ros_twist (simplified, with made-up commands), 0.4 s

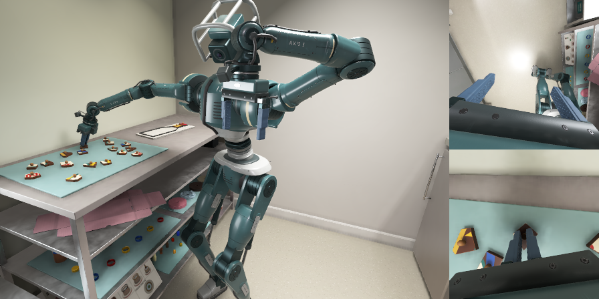R 459 -702 896, 27 -29 -92, -73 -68 0, 10. L 318 375 1180, 0 0 -100, 0 -100 0, 110. Base. Camera 755 809 1335, -62 -71 -32, -76 65 3

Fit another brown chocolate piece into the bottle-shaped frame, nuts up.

right_twist: {linear: {x: -0.002, y: 0.001, z: 0.045}, angular: {x: 0.00, y: 0.00, z: 0.00}}
right_gripper: {position: 0.008}
left_twist: {linear: {x: 0.000, y: 0.000, z: 0.000}, angular: {x: 0.00, y: 0.00, z: 0.00}}
left_gripper: {position: 0.110}
cmd_vel: {linear: {x: 0.000, y: 0.000}, angular: {z: 0.000}}
